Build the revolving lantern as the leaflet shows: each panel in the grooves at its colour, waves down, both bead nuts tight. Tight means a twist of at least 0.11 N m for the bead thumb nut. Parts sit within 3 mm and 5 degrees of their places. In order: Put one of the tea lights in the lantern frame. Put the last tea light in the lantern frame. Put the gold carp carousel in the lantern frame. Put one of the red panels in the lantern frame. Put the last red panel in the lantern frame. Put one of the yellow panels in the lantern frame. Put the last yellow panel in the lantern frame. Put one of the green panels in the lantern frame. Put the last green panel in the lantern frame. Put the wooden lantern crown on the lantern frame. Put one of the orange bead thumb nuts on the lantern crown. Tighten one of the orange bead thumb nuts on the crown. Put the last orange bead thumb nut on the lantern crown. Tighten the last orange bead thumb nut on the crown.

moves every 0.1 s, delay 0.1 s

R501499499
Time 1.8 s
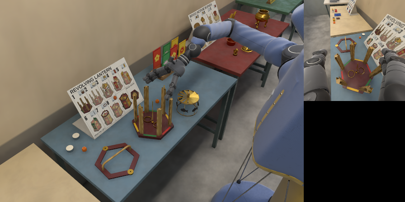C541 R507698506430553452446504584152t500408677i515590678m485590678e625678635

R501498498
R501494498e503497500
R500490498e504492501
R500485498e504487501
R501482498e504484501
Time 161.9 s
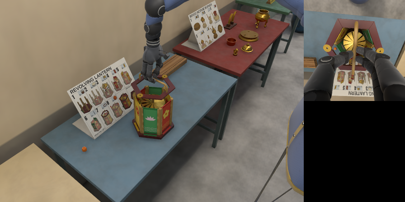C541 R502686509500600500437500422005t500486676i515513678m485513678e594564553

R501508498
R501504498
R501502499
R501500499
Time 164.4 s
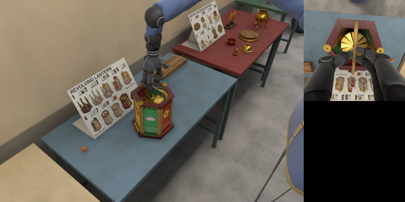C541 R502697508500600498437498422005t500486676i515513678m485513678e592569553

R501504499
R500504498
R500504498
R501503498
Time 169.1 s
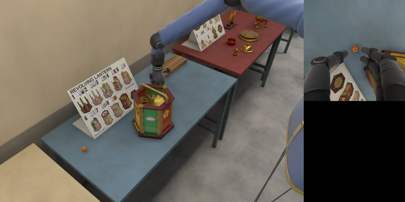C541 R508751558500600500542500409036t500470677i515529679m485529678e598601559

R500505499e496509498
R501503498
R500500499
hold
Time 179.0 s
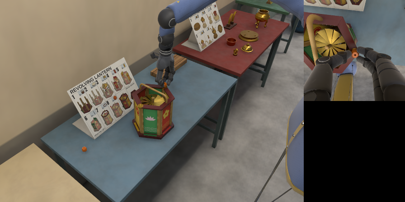C541 R517706527500600500574500568013t500481677i515516678m485517678e610575563

R500498499500548501500e502511502
R500498499500547501500
R500498499500547500500
R500498499500548500500
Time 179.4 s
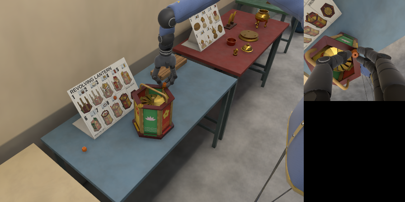C541 R516706528499600500600501501013t500481677i515516678m485517679e611580564

R501498499500548500500e502509502
R501498499500548500500
R501498499500548500500
R501498499500548500500e503509502
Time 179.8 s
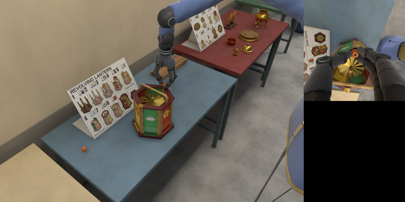C541 R517706528500600501574501433013t500481677i515516678m485517679e612584565

R501498499500548501500
R501498499500548500500
R501498499500548500500e501508501
R501498499500548500500
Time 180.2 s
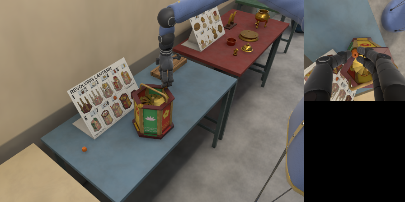C541 R517706528499600501509501400013t500481677i515516678m485517679e613587565

R501498499500548500500
R501498498500547501500
R501498498500547501500e503508501
R501498498500546500500
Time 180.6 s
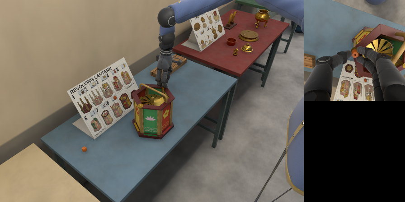C541 R517706528499600501440500420013t500481677i515516678m485517679e615591566

R501498498500545500500
R501498498500545500500e501507501
R501498498500546500500
R501498498500546500500m500492497e500506501
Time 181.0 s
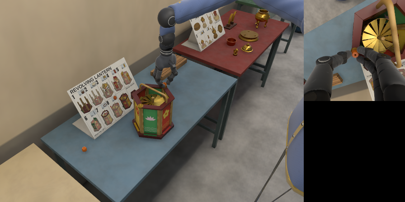C541 R517706528499600501403500478013t500481677i515516678m485517679e615594566

R501498498500546501500
R501498498500546501500
R501498498499543500500
R500498498499537500500
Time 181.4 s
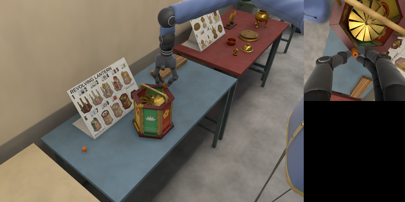C541 R517706527499600500411499545013t500481677i515517679m485517679e616598566

R500498498500528500500e494471498
R501498499501515500500
hold
hold
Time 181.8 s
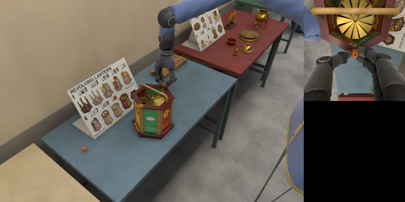C541 R517706527499600501426499567013t500482676i515517679m485517679e614590566

hold
Rt500505498i500497499m500494498
Rt500501500i500499500m500499500
Rt500499500i500501500m500501500
Rt500498500i500503500m500503500
Rt500496500i500504500m500504500
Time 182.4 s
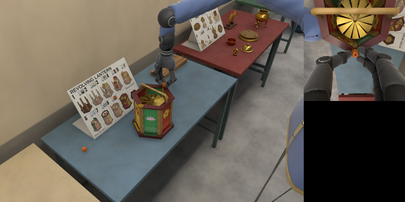C541 R517706527499600501426499567016t500480677i515518679m485519679e614590566

hold
Rt500498500i500502500
hold
Rt500498500i500504500m500503500
R500499498i500503499m500502499e498496499
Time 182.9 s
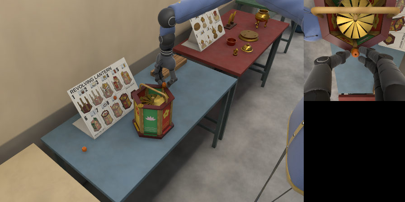C541 R518706527499600501425499567022t500477677i515522679m485522679e614590566

R500499498500497500500e496489498
R500498499500487500500e497488498
R501498499500475500500
R501499499500463500500e499492499
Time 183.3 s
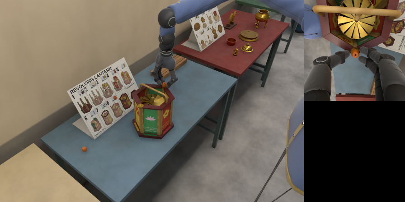C541 R517706527499600501417499555027t500475677i515524678m485524678e613585565

R501498500500456500500
R500498499500454500500
R501499499500453500500e497492498
R501498500501453500500
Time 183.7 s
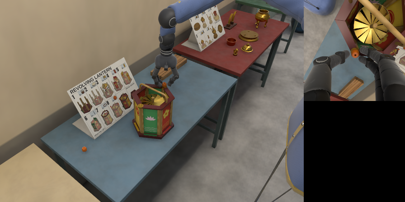C541 R517706528499600500400499492027t500475677i515525678m485524678e612581564

R500497499501453500500
R500499499501454499500
R499498500500455500500
R500498499500456500500
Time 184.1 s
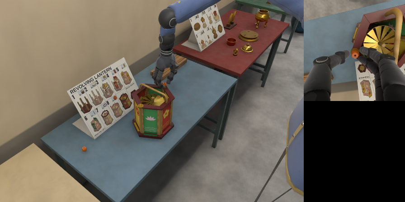C541 R517706528499600501431500428027t500475677i515525678m485524678e611578564

R501498499501455500500
R500498499501453500500
R500499499500453500500e495493497
R500499498500453500500
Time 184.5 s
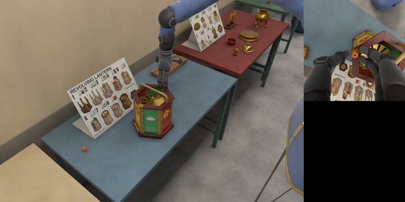C541 R517706528499600501495501400027t500475677i515525678m485524678e610575563

R499497498501453500500
R500498498501453500500e494492496
R499498498500453500500
R500498498500453500500e494489495
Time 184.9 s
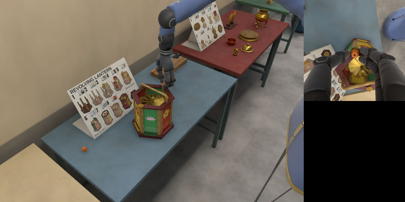C541 R517706528499600501562501422027t500475677i515525678m485524678e608570561

R501499498501453500500
R500498498501453500500
R500498498500453500500e493492495
R500498498500453500500
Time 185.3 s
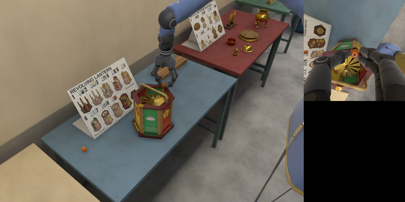C541 R516706528500600501599501484027t500475677i515525678m485524678e606565559

R500498498500453500500e493489494
R501499497500453500500
R501498498501453500500
R502498498501453500500e494489494
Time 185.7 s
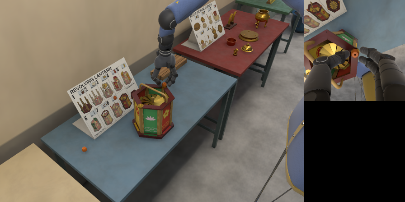C541 R516706528500600501584500554027t500475677i515525678m485524678e603559556

R501498498500452500500
R501498498500451500500e492487492
R501498498500451500500t500502500i500499500m500499500
R501497498500455500500t500502499e497499498
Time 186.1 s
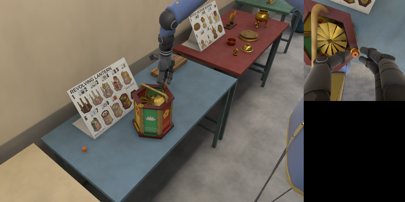C541 R517706527499600501525500597027t500475677i515525678m485524678e600552553

R502499498500463500500t500505498i500497499m500497499e507517509
R502499500500477500500t500502500i500499500m500499500e509521511
R501499500500491500500t500504499i500498499m500498499
Rt500505499i500496499m500496499
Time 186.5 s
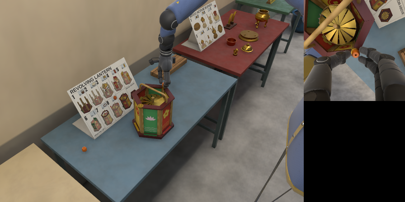C541 R517706528499600500479500598021t500479676i515523678m485522678e603557556

R500498497501500500500t500501500i500500501m500500501
Rt500502499i500499500m500499500
Rt500504498i500497499m500497499
Rt500505498
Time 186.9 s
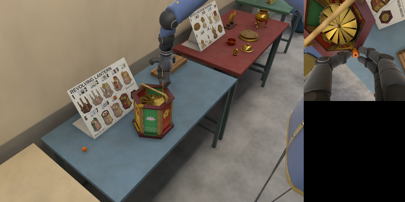C541 R517706527499600501478499598018t500480676i515521678m485521678e602557555

Rt500505499i500496499m500495499
R501499499500507500500t500505499e504514506
R500499499500518500500m500497500e510529513
R500499499500530500500t500506498i500497499m500496499e512537515
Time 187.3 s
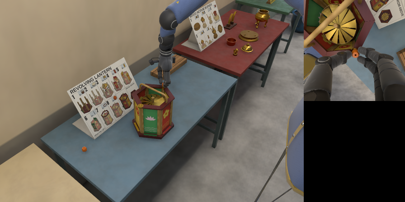C541 R517706527499600501486499599015t500482675i515519677m485519677e605562558

R500499500500540500500
R500499500500545500500i500496499
R500499499500547500500
R500499499500548500500
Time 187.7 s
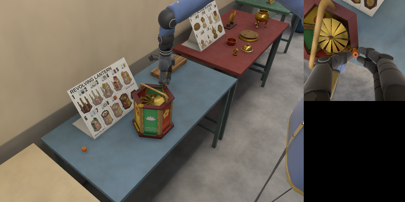C541 R516706527500600500546500589014t500482676i515519677m485518677e608572561

R501499500500548500500e503511503
R501499500500548500500
R501499500500548500500
R501499500500547500500e503512503
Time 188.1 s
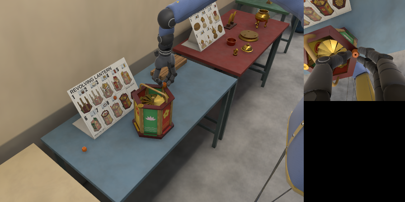C541 R516706528500600500594500534014t500482676i515518677m485518677e610577563

R502499499501546500500e500507501
R501499499501545500500e499502500
R501499499500545500500
R501499499500546500500
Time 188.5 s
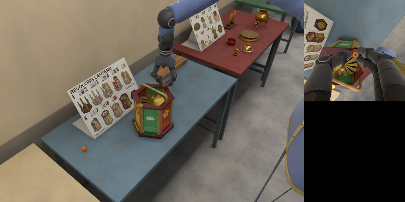C541 R516706528499600501594501465014t500482676i515518677m485518677e610579563

R502499499500547501500e504511503
R502499498500547501500
R502499498499548500500e501510501
R501499498499548500500
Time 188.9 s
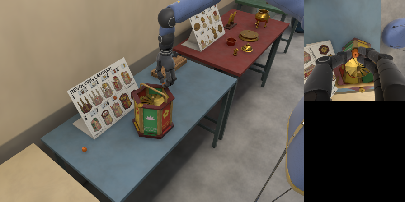C541 R517706529499600501546501411014t500482676i515518677m485518677e612582565

R501499497500547500500
R501499497500547500500e501510501
R501499497500548500500
R501499497500548500500
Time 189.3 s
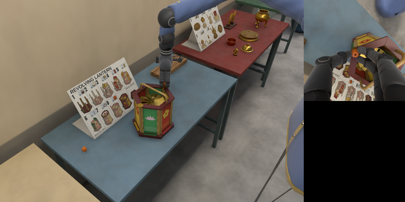C541 R517706529499600501475501403014t500481676i515518677m485517677e613587565

R500499497500548501500e503509502
R500499496500547501500t500507498i500498500m500499500
R500499496499546500500
R499499497499546500500e501508501
